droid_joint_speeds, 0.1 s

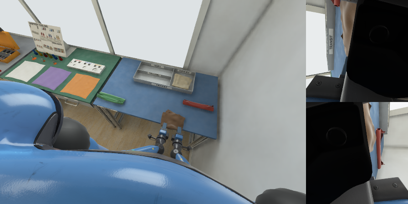R joints -41 -17 77 -87 -36 16, 420 -94 7, 90 0 -43, 43 0 90, 18. L joints -55 -9 71 -80 -49 17, 419 21 8, 90 0 -43, -43 -1 -90, 17. Torso joints 808. Base. Camera 95 20 898, 49 15 -86, 29 -96 0

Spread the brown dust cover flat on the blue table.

[-0.01, -0.04, 0.04, 0.01, -0.01, -0.01, 0.83, 0.00, 0.00, 0.00, 0.00, 0.00, 0.00, 0.83, 0.000, 0.000, 0.000, 0.00]
